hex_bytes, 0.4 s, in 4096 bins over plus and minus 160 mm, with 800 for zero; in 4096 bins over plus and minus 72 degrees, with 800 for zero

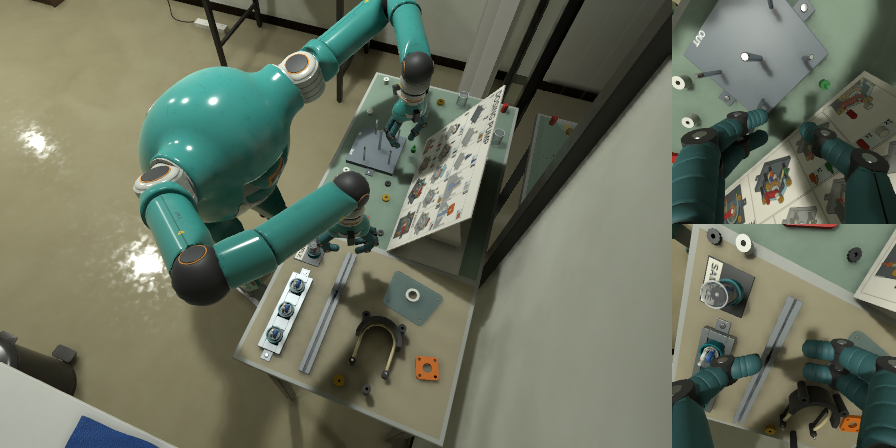R 23 850 433, 0 100 -1, 99 1 10, 34, tips 0 -28 129, 12 23 131, -12 24 131. L 186 852 780, 0 100 0, 94 0 35, 30, tips 0 24 145, 12 -23 147, -12 -23 147. Base. Camera 965, 0 86 51, 100 0 0

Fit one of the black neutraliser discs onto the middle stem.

A14A868877F98044B9C448008157FD800800800800800800800800800800800800C35800800800800800800800800800800800800
